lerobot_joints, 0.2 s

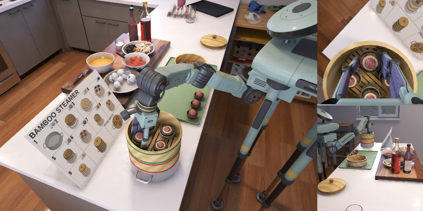R joints -55 118 -86 40 -81 104 31, 383 650 189, 9 18 -98, 91 -41 0, 56. Torso joints 599. Base. Camera 11 974 809, 48 -55 -68, -75 -66 0
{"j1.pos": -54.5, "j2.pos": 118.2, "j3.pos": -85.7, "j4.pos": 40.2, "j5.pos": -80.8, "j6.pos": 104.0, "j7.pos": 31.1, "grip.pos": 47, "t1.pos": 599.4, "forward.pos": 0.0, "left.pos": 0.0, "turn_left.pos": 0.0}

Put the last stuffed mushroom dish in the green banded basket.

{"j1.pos": -52.0, "j2.pos": 117.0, "j3.pos": -85.2, "j4.pos": 45.1, "j5.pos": -80.4, "j6.pos": 102.2, "j7.pos": 33.4, "grip.pos": 41, "t1.pos": 599.5, "forward.pos": -0.1, "left.pos": 0.0, "turn_left.pos": 0.0}
